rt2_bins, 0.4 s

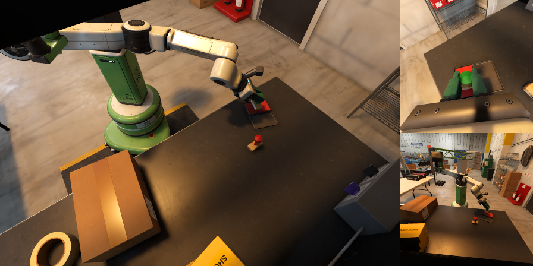R 217 820 95, -24 71 -66, 95 32 0, 26. Camera 810 688 713, -52 -11 -85, -18 98 -2

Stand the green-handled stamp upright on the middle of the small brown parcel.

0 175 88 161 128 127 100 255
